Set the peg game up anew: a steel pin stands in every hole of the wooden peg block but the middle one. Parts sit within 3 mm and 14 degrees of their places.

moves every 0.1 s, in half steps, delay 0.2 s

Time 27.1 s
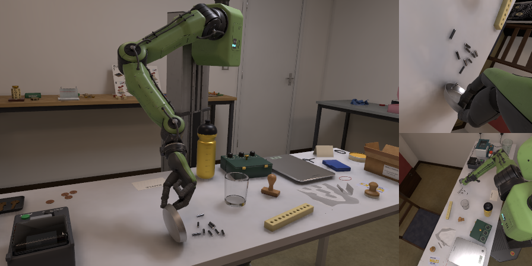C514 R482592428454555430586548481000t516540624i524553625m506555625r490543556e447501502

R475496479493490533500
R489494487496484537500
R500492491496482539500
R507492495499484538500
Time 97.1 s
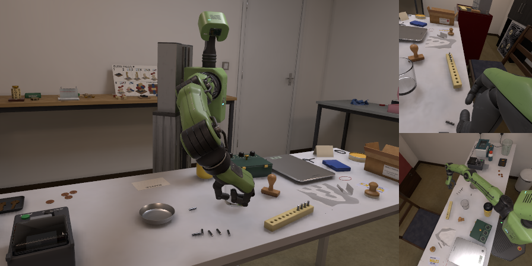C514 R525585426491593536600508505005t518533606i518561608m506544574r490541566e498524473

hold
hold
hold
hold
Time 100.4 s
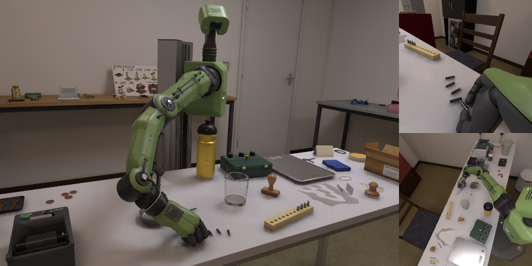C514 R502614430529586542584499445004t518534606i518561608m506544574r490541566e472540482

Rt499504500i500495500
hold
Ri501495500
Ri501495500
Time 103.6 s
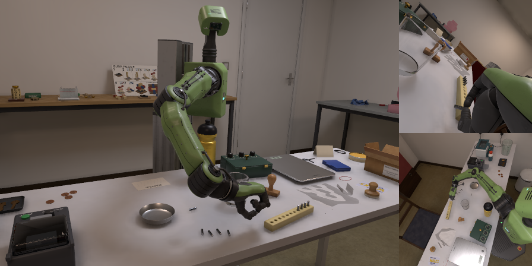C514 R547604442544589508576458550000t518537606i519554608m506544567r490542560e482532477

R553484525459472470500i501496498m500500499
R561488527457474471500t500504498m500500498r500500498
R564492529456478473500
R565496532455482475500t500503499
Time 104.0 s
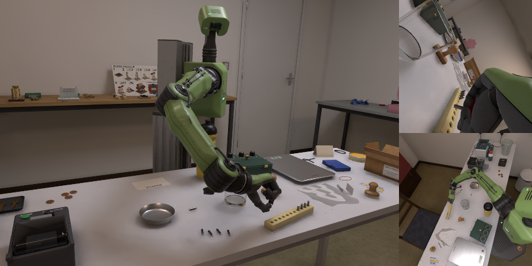C514 R560599448564577495548465580000t518537606i519554608m506544567r490542560e483531476

R562498532455486475500
R551496528462490481500t500504498m500500499r500501499
R536496522473494487500
R518498512485496494500i500497498
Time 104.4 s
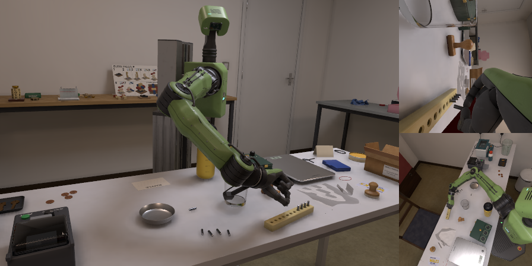C514 R574597454579559482531488594000t518537606i519553608m506544565r490542558e484530476

R504500505495498497500t501502499i500498499m500500501r500499501
Rm500500502r500499502
hold
Rm500500502
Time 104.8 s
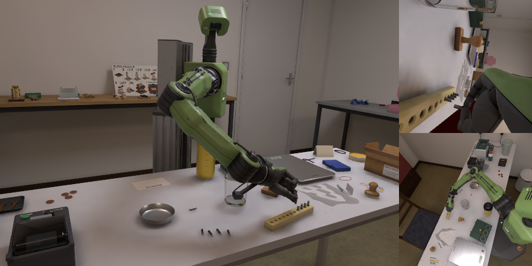C514 R579596457583552477528498596000t518537606i519554608m507544565r490542558e484529476

hold
R502504501498502499500
R502514501497506498500
R501522503497510498500
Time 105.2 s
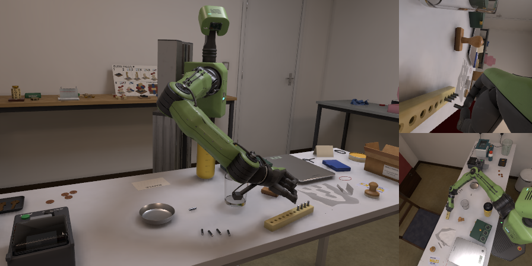C514 R579596457583551477528498596000t519537606i519554608m507544567r490542559e484530476

R501524503495510497500
R501522503495510497500
R501518503497508498500
R499514502497506498500
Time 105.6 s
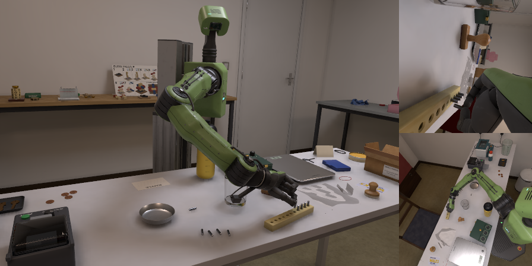C514 R579600457582549471533500594000t519537606i519554608m507544567r490542559e482533477

R500510500497506498500
R502506501
R501504503
R500504500500502500500
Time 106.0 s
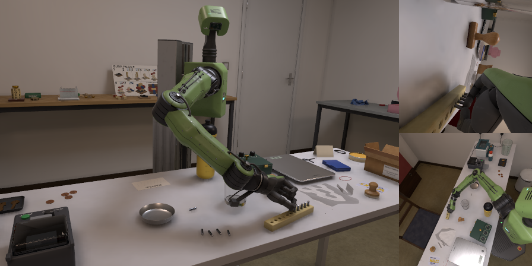C514 R579603457581547465538502592000t519537606i519554608m507544567r490542559e480537478

R500502500
hold
hold
Rr500500501
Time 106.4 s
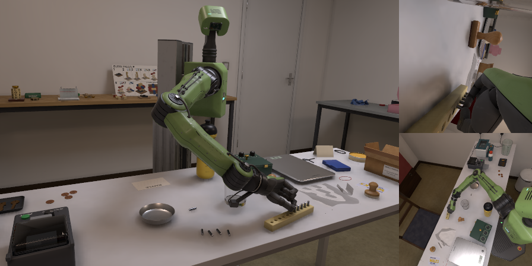C514 R579604457581547464540502592000t519537606i519554608m507544567r490542559e480538479

Rt500501500i500499500
Rt500499500i500501500r500500499
Rt500498500i500502500r500500499
Rt500496500i500504500
Ri499506500m500500502r500499503
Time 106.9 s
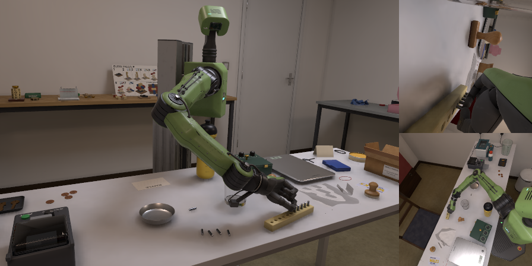C514 R579604457581547464540502592000t519537606i519554608m507544567r490542560e480538479

Rt499498500m500499505r500499505
Rm500499505r500499505
R500498500r500499504
R496490503502494501500m500500502
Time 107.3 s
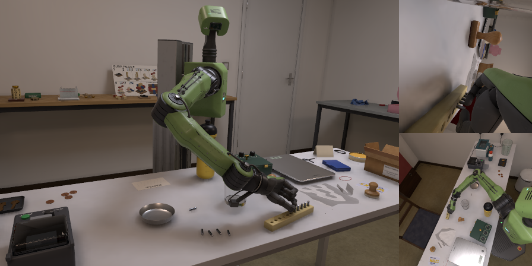C514 R579604457581547464540502592003t518533606i518559608m507544569r490541561e480538479

R491482500506488501500r500500501
R477482485517490503500
R459486466526496507500
R441488449533504514500
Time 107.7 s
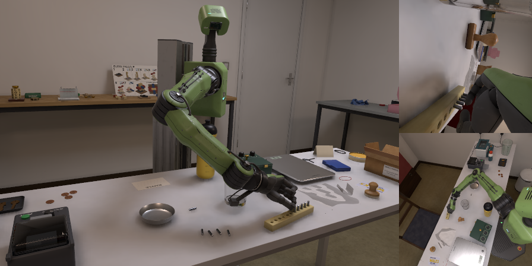C514 R579603457582547467537502593004t518533606i518561608m507543573r490540566e481535478

R428490440539510520500
R424494444542516523500
R429496451541522525500
R439500461539526529500
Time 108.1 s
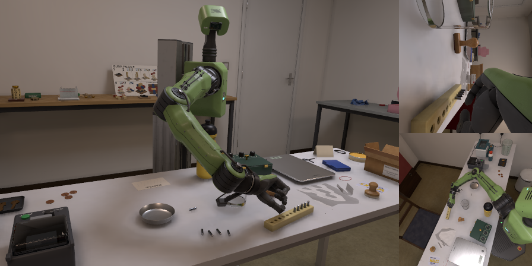C514 R566600448576561480538482591004t518533606i518561608m507543574r490540566e482533477

R450504470536528529500
R460510478535530528500
R468516480533532527500
R472518480531536526500
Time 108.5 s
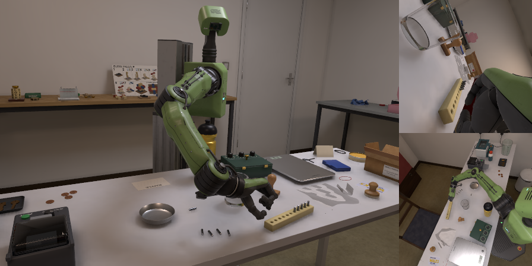C514 R552601439559580489558467574004t518533606i518561608m507543574r490540566e482532477

R474516481531538526500
R470514481533538523500
R464512478532538520500
R456508476531540518500
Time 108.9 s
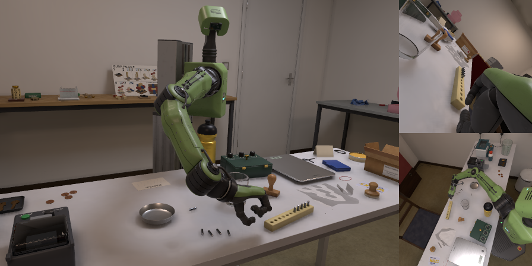C514 R545605435540591498581466548004t518533606i518561608m507543574r490540566e482531477

R450504475532540516500
R439502478535540515500
R433502481535538515500
R425504483534538517500
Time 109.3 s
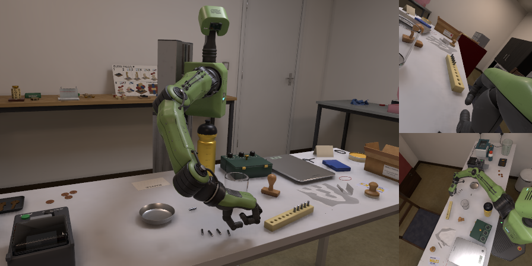C514 R535607430529595511594470514004t518533606i518561608m507543574r490540566e481533477

R419504485532538516500
R416504490531538518500
R420504492529536518500
R434504495523530515500
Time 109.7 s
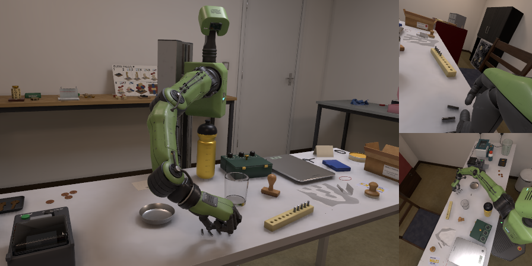C514 R519607427524593528596482479004t518533606i518561608m507543574r490540566e478535479

R453502499517522511500
R475500500
hold
R502500501500500500500
